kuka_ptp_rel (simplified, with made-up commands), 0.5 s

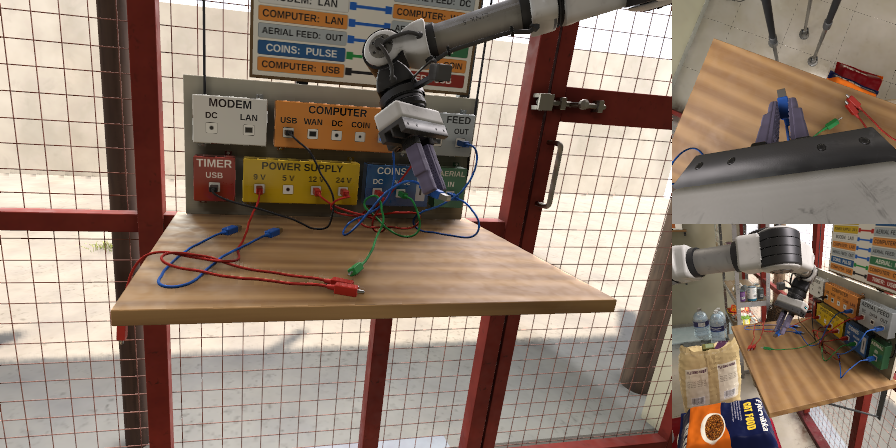R joints 73 102 -107 102 -61 100 -155, 576 -190 134, -56 11 -82, 6 99 9, 14. Torso joints 682. Base. Camera 254 361 231, 65 -71 -26, -72 -69 7

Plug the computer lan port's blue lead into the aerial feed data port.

PTP_REL {A1 18.33, A2 6.92, A3 11.85, A4 0.31, A5 13.42, A6 -15.33, A7 25.06}
GRIP(0.0)
